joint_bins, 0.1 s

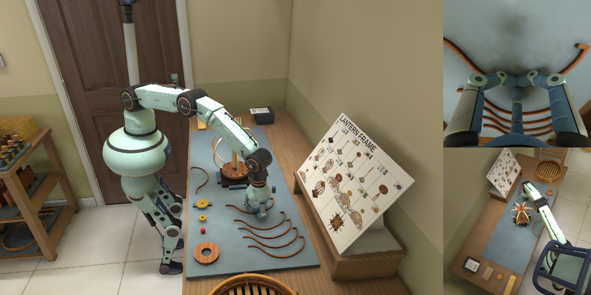R joints 44 72 45 5 59 -26, 478 -483 17, 1 0 -100, 94 -34 0, 3, tips 0 -8 132, 7 4 132, -11 6 132. Torso joints 307. Base. Camera 305 -1334 851, 4 85 -52, 100 -8 -5

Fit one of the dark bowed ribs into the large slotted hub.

128 125 130 128 129 128 0 128 128 128 128 128 128 128 128 128 128 128 128 128
